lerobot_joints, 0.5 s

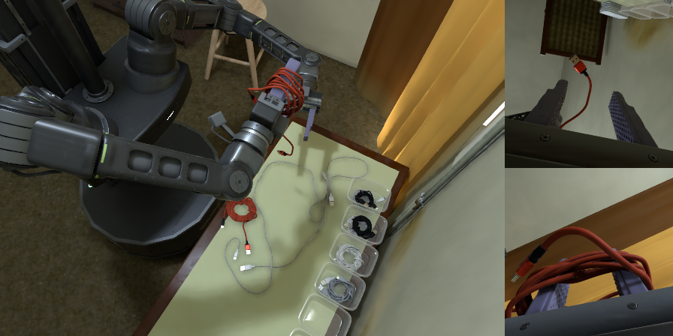R joints 8 37 22 97 75 69 -28, 516 121 508, -7 99 13, 18 -12 98, 48. L joints 86 98 83 96 -28 61 -93, 528 175 238, 29 -96 0, 96 29 0, 56. Torso joints 371. Camera 719 -361 1045, -25 41 -87, 86 52 0
{"right_j1.pos": 7.8, "right_j2.pos": 36.9, "right_j3.pos": 21.9, "right_j4.pos": 97.4, "right_j5.pos": 74.9, "right_j6.pos": 68.7, "right_j7.pos": -28.2, "right_grip.pos": 44, "left_j1.pos": 85.8, "left_j2.pos": 98.3, "left_j3.pos": 83.0, "left_j4.pos": 95.7, "left_j5.pos": -27.6, "left_j6.pos": 60.8, "left_j7.pos": -92.6, "left_grip.pos": 51, "t1.pos": 370.6}

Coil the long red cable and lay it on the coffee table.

{"right_j1.pos": 7.8, "right_j2.pos": 36.9, "right_j3.pos": 21.9, "right_j4.pos": 97.4, "right_j5.pos": 74.9, "right_j6.pos": 68.7, "right_j7.pos": -28.2, "right_grip.pos": 44, "left_j1.pos": 79.1, "left_j2.pos": 98.7, "left_j3.pos": 81.3, "left_j4.pos": 98.4, "left_j5.pos": -28.7, "left_j6.pos": 51.4, "left_j7.pos": -90.1, "left_grip.pos": 31, "t1.pos": 370.6}
